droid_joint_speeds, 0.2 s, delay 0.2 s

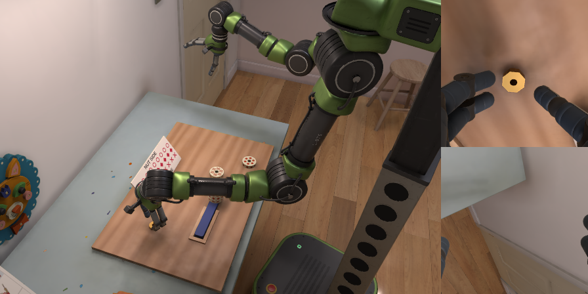R joints -5 38 72 0 -108 0, 768 -154 245, 65 6 -76, 75 8 65, 126, tips 0 -75 146, 12 74 147, -12 74 147. L joints 39 6 90 32 -72 124, 477 471 61, 0 0 -100, 97 -23 0, 38, tips 0 28 146, 12 -27 147, -12 -27 146. Torso joints 715. Base. Camera -113 984 1083, 41 -61 -68, -81 -58 3

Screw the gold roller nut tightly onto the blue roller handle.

[0.00, 0.00, 0.00, 0.00, 0.00, 0.00, 0.00, 0.000, 0.000, 0.000, 0.000, 0.000, 0.000, 0.000, 0.000, 0.000, 0.01, 0.01, -0.08, 0.01, 0.06, -0.05, 0.72, 0.000, -0.010, 0.002, 0.000, 0.009, 0.000, 0.000, 0.017, 0.005, 0.000, 0.000, 0.000, 0.00]
